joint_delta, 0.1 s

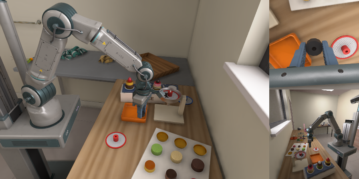R joints 20 26 18 105 -10 51 -148, 543 -48 128, 0 0 -100, -48 -88 0, 32. Torso joints 517. Base. Camera 478 -672 656, 4 85 -53, 100 -3 3

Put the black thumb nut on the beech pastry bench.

R480533464540497424535468 T499 B500500500
